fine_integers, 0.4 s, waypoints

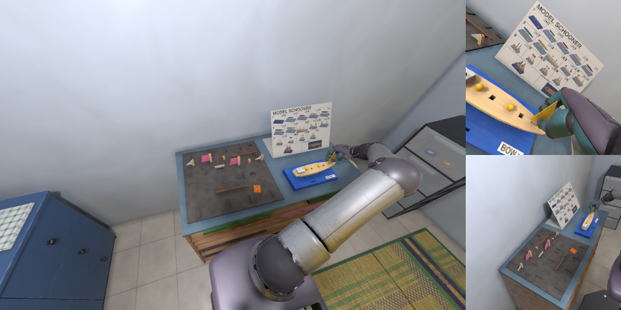R 452 -566 118, 9 0 -100, 100 0 9, 0, tips 14 41 124, 23 53 125, 6 53 125, -10 42 56, -22 42 51. Base. Head -16 47. Camera 35 129 813, 64 -18 -74, -27 -96 0
45175,-56551,11843,21748,21793,914,0,1442,4086,12356,2326,5296,12526,559,5348,12466,-1044,4227,5571,-2225,4215,5073,0,0,0,-2782,8265

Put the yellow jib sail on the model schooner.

45164,-56600,11351,21978,21625,1325,0,1580,5316,11875,2193,4670,12290,534,4768,12194,-1065,4247,5561,-2185,4216,5056,1,-3,0,-2778,8266
